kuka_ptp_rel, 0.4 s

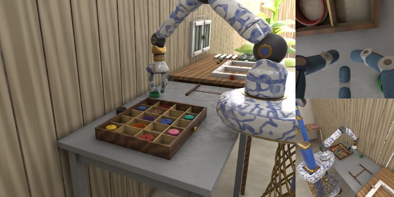R joints 29 45 2 90 2 50 24, 503 -221 87, -6 8 -99, 59 -80 -10, 21, tips 0 -18 146, 16 9 146, -16 9 146. Torso joints 569. Base. Camera 278 988 458, 22 -92 -32, -97 -23 -2

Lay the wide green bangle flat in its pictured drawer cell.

PTP_REL {A1 4.75, A2 10.27, A3 -0.96, A4 -20.02, A5 -1.46, A6 5.80, A7 -7.09}
GRIP(20.7)
